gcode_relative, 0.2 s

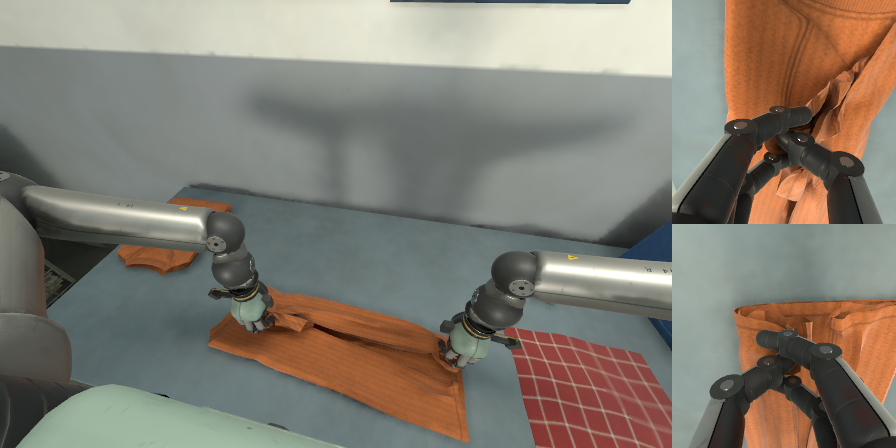R 380 -224 57, -3 0 -100, -100 0 3, 0, tips 0 2 141, 23 -14 140, 0 16 150, -23 -13 140. L 345 262 81, -3 -1 -100, 100 1 -3, 0, tips 0 1 140, 23 14 139, 0 -13 151, -23 10 140. Base. Head 12 45. Camera 134 17 695, 69 15 -71, 21 -98 0

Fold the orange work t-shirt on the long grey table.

T1 G91 G1 X6.6 Y-0.8 Z5.4 A0.0 B0.0 C-0.5 S0.0
T2 G91 G1 X7.0 Y-0.6 Z15.1 A0.4 B0.3 C-0.8 S0.5
